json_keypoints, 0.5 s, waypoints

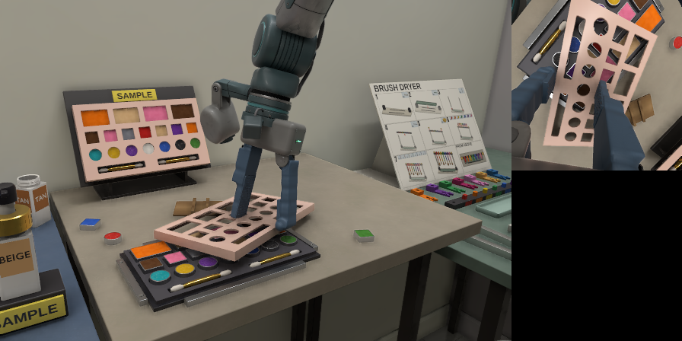R 462 -165 39, 10 24 -97, 99 2 11, 63. Base. Camera 132 315 291, 51 -80 -31, -84 -55 2
{"arm": {"points": [449.9, -193.6, 155.2, 420.8, -166.0, 34.7, 503.6, -164.7, 43.8]}, "base": [0.0, 0.0, 0.000]}

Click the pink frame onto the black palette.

{"arm": {"points": [431.3, -144.4, 164.2, 415.3, -116.2, 42.7, 488.6, -131.3, 53.0]}}
